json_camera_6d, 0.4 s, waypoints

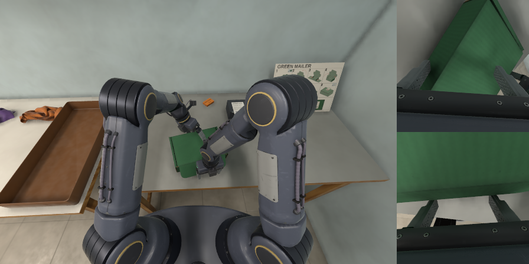R 50 201 724, 0 62 79, 96 -22 17, 88. L -11 19 768, 43 64 64, 66 26 -70, 110. Base. Head 0 52. Camera 721, 0 -61 -79
{"right": {"position": [0.050, 0.201, 0.724], "rotation": [-0.273, -0.755, 0.596, 0.962, -0.216, 0.167], "gripper": 0.088}, "left": {"position": [-0.011, 0.019, 0.768], "rotation": [0.616, -0.721, 0.316, 0.662, 0.257, -0.704], "gripper": 0.110}, "base": [0.000, 0.000, 0.000], "head": [0.001, 0.909]}

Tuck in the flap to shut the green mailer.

{"right": {"position": [0.043, 0.158, 0.706], "rotation": [-0.268, -0.770, 0.579, 0.964, -0.212, 0.164], "gripper": 0.088}, "left": {"position": [-0.013, 0.013, 0.765], "rotation": [0.518, -0.787, 0.336, 0.672, 0.131, -0.729], "gripper": 0.110}, "base": [0.000, 0.000, 0.000], "head": [0.001, 0.907]}
